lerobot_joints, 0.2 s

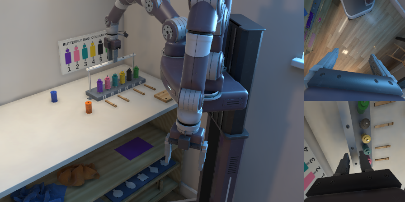R joints 61 58 13 68 0 41 -96, 301 -630 973, 1 0 -100, -56 83 -1, 32. L joints 60 7 38 123 0 13 -1, 182 402 1039, 0 -1 -100, -87 50 0, 94. Torso joints 850. Base. Camera 471 1184 1704, -19 -85 -48, -98 20 4
{"right_j1.pos": 61.5, "right_j2.pos": 57.6, "right_j3.pos": 13.2, "right_j4.pos": 67.9, "right_j5.pos": 0.3, "right_j6.pos": 40.9, "right_j7.pos": -95.8, "right_grip.pos": 34, "left_j1.pos": 60.5, "left_j2.pos": 7.2, "left_j3.pos": 37.7, "left_j4.pos": 122.8, "left_j5.pos": 0.3, "left_j6.pos": 12.9, "left_j7.pos": -0.8, "left_grip.pos": 100, "t1.pos": 850.2, "forward.pos": 0.0, "left.pos": 0.0, "turn_left.pos": 0.0}

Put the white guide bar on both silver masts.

{"right_j1.pos": 61.4, "right_j2.pos": 50.6, "right_j3.pos": 15.5, "right_j4.pos": 74.9, "right_j5.pos": 0.3, "right_j6.pos": 38.7, "right_j7.pos": -95.8, "right_grip.pos": 34, "left_j1.pos": 60.6, "left_j2.pos": 7.3, "left_j3.pos": 37.7, "left_j4.pos": 122.7, "left_j5.pos": 0.3, "left_j6.pos": 12.9, "left_j7.pos": -0.9, "left_grip.pos": 100, "t1.pos": 850.3, "forward.pos": 0.0, "left.pos": 0.0, "turn_left.pos": 0.0}
